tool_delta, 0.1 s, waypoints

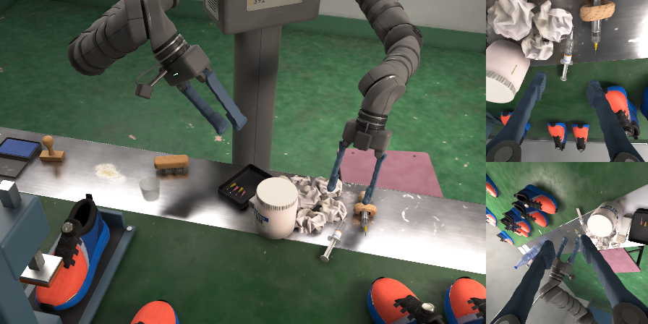R -11 595 790, 61 76 -21, -57 61 55, 42. L 271 820 835, -18 92 -34, 88 -1 -48, 70. Camera 956, 2 66 75, 100 -3 0

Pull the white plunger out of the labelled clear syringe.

R499501501500500500500 L496500478501501500500
